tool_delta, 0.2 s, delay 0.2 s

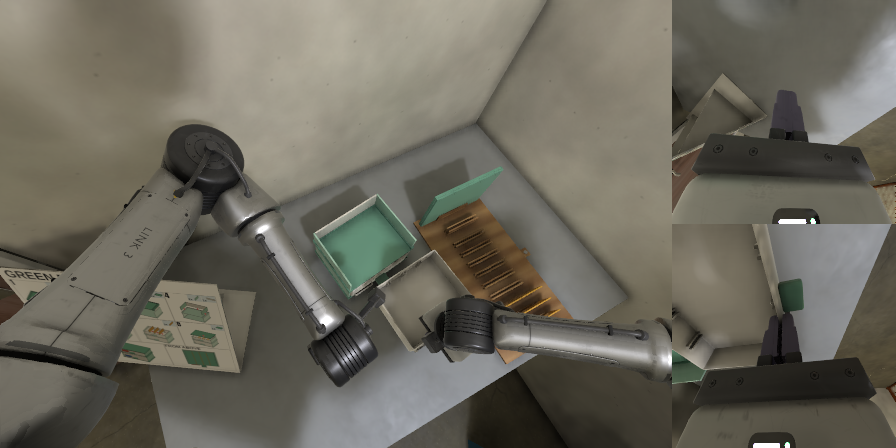R 209 678 52, 0 100 0, 53 0 -85, 2. L -11 638 51, -13 97 20, 55 24 -80, 0. Base. Head 17 66. Camera 816, 0 91 41, 100 0 0

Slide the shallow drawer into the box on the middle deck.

R478480500500500501498 L454499478500499500500 B500500500
